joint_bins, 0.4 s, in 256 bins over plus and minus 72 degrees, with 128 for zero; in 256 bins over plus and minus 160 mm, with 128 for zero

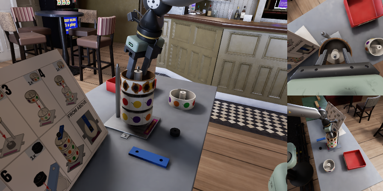R joints 0 16 -1 94 -7 53 25, 595 -39 194, 28 -12 -95, -39 -92 0, 50. Torso joints 452. Camera 350 503 410, 33 -83 -45, -92 -40 5

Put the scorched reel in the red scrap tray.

128 129 128 130 128 125 128 115 128
